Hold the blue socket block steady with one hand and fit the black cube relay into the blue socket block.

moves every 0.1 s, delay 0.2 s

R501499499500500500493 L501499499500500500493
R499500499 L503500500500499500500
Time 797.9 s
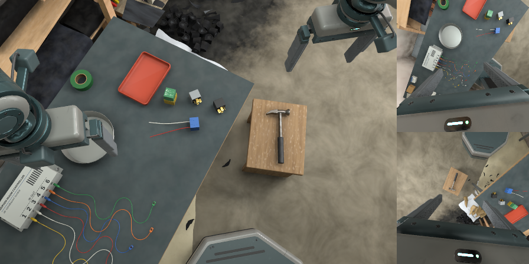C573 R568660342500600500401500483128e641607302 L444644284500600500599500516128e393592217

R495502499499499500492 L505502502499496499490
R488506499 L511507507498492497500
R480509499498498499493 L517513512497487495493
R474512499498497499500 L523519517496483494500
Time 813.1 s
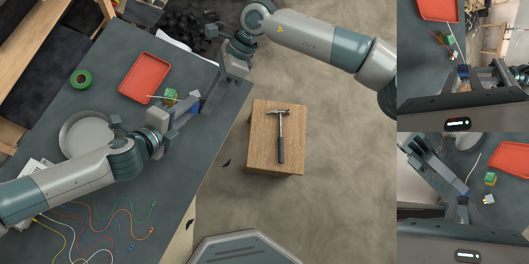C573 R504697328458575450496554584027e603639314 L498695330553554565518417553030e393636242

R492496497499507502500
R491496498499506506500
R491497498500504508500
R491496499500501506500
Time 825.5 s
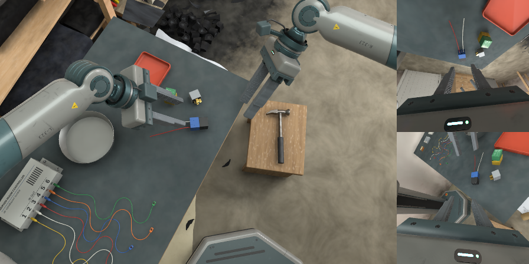C573 R530692326457575449493553584055e629636311 L490690322559580506490500600051e401619250

done
